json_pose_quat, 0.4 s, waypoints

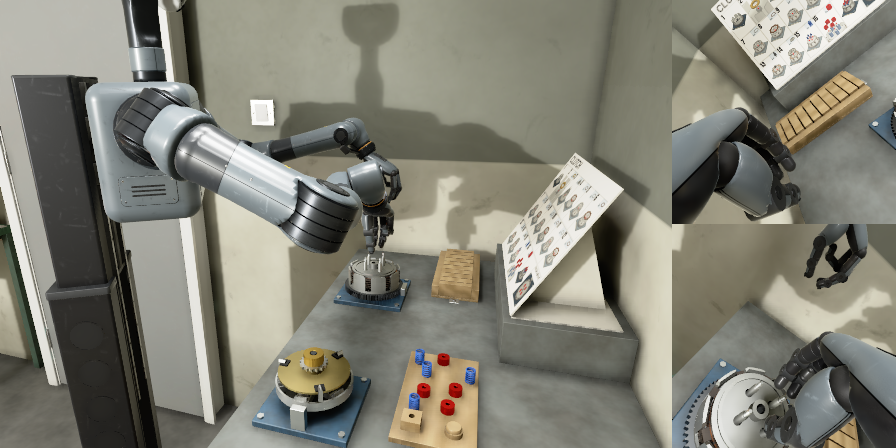R 526 40 140, 1 2 -100, 59 81 3, 29, tips 17 24 123, 26 70 124, 6 70 124, -13 40 66. L 625 255 204, 0 1 -100, -86 51 0, 13, tips 17 -32 124, 25 -62 124, 6 -61 124, -13 -40 66. Base. Camera 193 -963 524, 22 93 -30, 97 -23 -1
{"right": {"position": [0.526, 0.040, 0.140], "rotation": [0.003, 0.308, 0.951, 0.013], "gripper": 0.029, "thumb": [0.017, 0.024, 0.123], "index": [0.026, 0.070, 0.124], "middle": [0.006, 0.070, 0.124], "ring": [-0.013, 0.040, 0.066]}, "left": {"position": [0.625, 0.255, 0.204], "rotation": [0.002, -0.495, 0.869, 0.004], "gripper": 0.013, "thumb": [0.017, -0.032, 0.124], "index": [0.025, -0.062, 0.124], "middle": [0.006, -0.061, 0.124], "ring": [-0.013, -0.040, 0.066]}, "base": [0.000, 0.000, 0.000]}

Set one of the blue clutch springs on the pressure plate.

{"right": {"position": [0.519, -0.120, 0.160], "rotation": [0.001, 0.452, 0.892, 0.009], "index": [0.025, 0.069, 0.124], "middle": [0.006, 0.069, 0.124], "ring": [-0.013, 0.041, 0.066]}}
